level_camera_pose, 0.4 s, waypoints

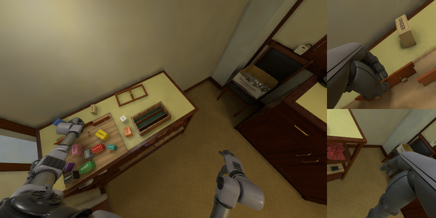R 318 680 23, 0 100 0, 34 0 94, 96, tips 15 -12 123, 26 105 124, 5 106 125, -16 106 122, -40 102 103. L -674 875 316, 0 100 0, 54 0 -84, 8, tips 15 -35 124, 21 -59 125, 5 -58 125, -11 -40 66, -27 -38 59. Base. Camera 1783, 0 88 47, 100 0 0
R580670256500600500534500594096t500500500i500500500m500500500r500500500l500500500 L332719329500600500554500416008t500500500i500500500m500500500r500500500l500500500 B500500500

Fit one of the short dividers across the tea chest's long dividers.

L332720329500600500554500416000t500496500i500506500m500506500r500499499
